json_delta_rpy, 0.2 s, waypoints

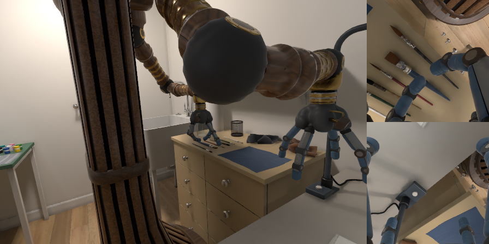R 369 -525 247, 0 0 -100, 0 100 0, 195, tips 0 -110 179, 109 0 179, 0 109 179, -110 0 179. L 358 50 194, -1 0 -100, -100 0 1, 17, tips 0 19 163, 146 0 158, 0 -18 163, -146 0 157. Base. Camera -218 -781 494, 48 86 -18, 86 -50 -7

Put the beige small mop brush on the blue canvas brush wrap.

{"right": {"rotation": {"roll": -0.1, "pitch": 0.0, "yaw": 0.0}, "thumb": {"thumb_x": 0.0, "thumb_y": 0.1, "thumb_z": 0.1}, "ring": {"ring_x": 0.0, "ring_y": 0.1, "ring_z": 0.0}}, "left": {"position": {"x": 0.3, "y": 0.5, "z": -9.5}, "rotation": {"roll": 0.0, "pitch": 0.0, "yaw": -0.4}, "thumb": {"thumb_x": 0.0, "thumb_y": -0.3, "thumb_z": 0.1}, "index": {"index_x": 0.3, "index_y": 0.0, "index_z": -0.3}, "middle": {"middle_x": 0.0, "middle_y": 0.3, "middle_z": 0.0}, "ring": {"ring_x": 0.4, "ring_y": 0.0, "ring_z": -0.5}}}
